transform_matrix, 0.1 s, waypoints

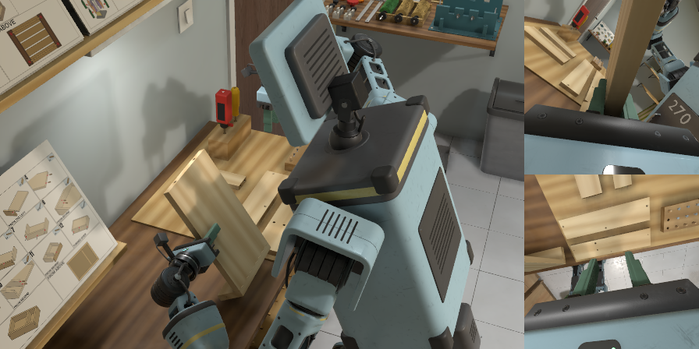R 384 -298 303, 1 1 -100, 0 -100 -1, 44. L 393 74 205, 0 -100 0, -83 0 55, 18. Base. Camera -205 1207 1281, 31 -75 -58, -92 -38 0
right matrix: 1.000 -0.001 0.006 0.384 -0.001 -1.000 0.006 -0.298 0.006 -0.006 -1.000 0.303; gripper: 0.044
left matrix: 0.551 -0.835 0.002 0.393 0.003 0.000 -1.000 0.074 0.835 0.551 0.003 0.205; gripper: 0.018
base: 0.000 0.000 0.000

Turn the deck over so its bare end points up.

right matrix: 1.000 -0.001 0.008 0.389 -0.001 -1.000 0.003 -0.339 0.008 -0.003 -1.000 0.263; gripper: 0.024
left matrix: 0.241 -0.971 -0.002 0.392 0.015 0.005 -1.000 0.074 0.970 0.241 0.016 0.206; gripper: 0.000
